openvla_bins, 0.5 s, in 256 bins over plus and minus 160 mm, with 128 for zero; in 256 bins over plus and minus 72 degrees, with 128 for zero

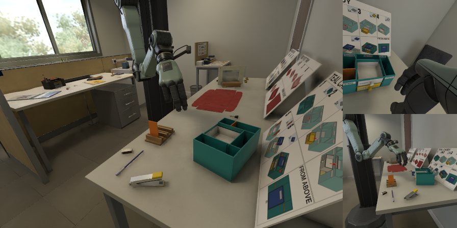R 36 -36 579, 24 89 39, 1 40 -92, 28, tips 20 33 148, 30 80 150, 8 80 150, -13 49 79. Base. Camera 1154, -7 -91 -41

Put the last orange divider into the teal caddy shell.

45 142 153 131 163 146 61 128 128 128 128 128 128 128 128 128 128 128 128 128 128 128
